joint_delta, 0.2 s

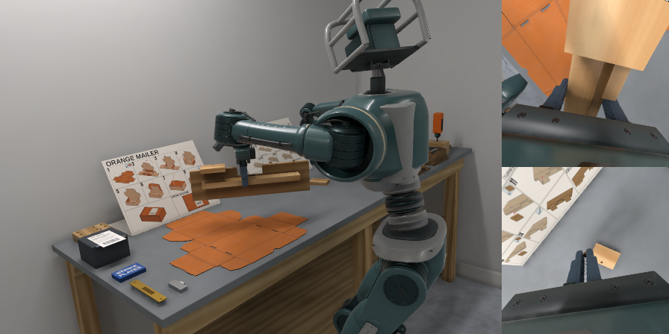R joints 95 72 -102 72 -103 72 -126, 508 -594 150, 21 -27 -94, -77 -64 1, 6. L joints 98 5 -99 72 -80 85 -79, 498 -28 178, 0 1 -100, 57 -82 -1, 58. Torso joints 417. Base. Camera -270 1177 590, 51 -83 -25, -86 -50 -8

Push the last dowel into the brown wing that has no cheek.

R501501500503499501501494 L502503502503501500501460 B501500499
